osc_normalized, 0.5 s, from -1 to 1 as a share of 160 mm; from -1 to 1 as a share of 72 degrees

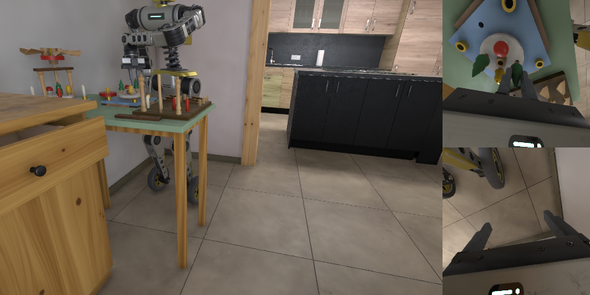R -143 -290 469, -7 5 -100, 6 -100 -5, 110. L 331 34 881, 10 19 -98, -87 50 1, 20. Base. Camera 1265 1021 1032, -83 -42 -36, -47 88 4

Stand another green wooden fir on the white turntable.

[0.000, 0.000, 0.000, 0.000, 0.000, 0.000, -1.00, -0.002, 0.000, -0.042, 0.000, 0.000, 0.000, 1.00, 0.000, 0.000, 0.000]
